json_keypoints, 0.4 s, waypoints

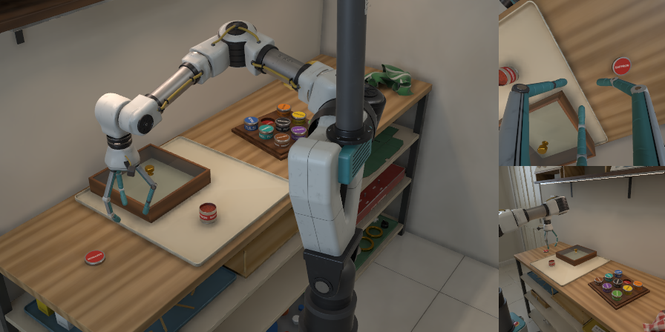R 566 12 93, 0 -1 -100, 91 41 0, 69, tips 0 -41 199, 35 21 199, -35 20 199. Base. Camera -306 1002 1047, 39 -75 -54, -89 -46 0
{"arm": {"points": [566.1, 12.3, 213.1, 525.2, -6.6, 93.2, 606.4, 29.7, 92.9], "thumb": [0.0, -41.1, 199.3], "index": [35.3, 20.8, 199.5], "middle": [-35.3, 19.9, 199.3]}, "base": [0.0, 0.0, 0.000]}

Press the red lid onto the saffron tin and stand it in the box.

{"arm": {"points": [594.1, 112.7, 179.0, 555.3, 90.2, 59.1, 632.9, 134.8, 59.0], "thumb": [0.0, -41.1, 199.2], "index": [35.6, 20.9, 199.5], "middle": [-35.1, 19.3, 199.4]}, "base": [0.1, -0.2, 0.000]}
